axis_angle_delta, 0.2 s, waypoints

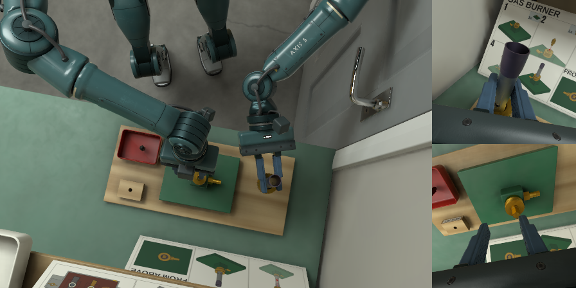R 602 -50 136, 23 -11 -97, 41 91 -1, 45. L 675 113 182, 96 -9 -27, -10 -100 0, 21. Base. Camera 683 -13 1016, -14 4 -99, 23 97 0

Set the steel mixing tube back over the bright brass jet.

right position: -2.9 -3.9 0.6; rotation: 0.37 0.93 -0.04 0.2
left position: 0.0 0.0 0.1; rotation: 0.46 -0.81 0.37 0.1; gripper: 1.0
base: 0.0 0.0 0.0
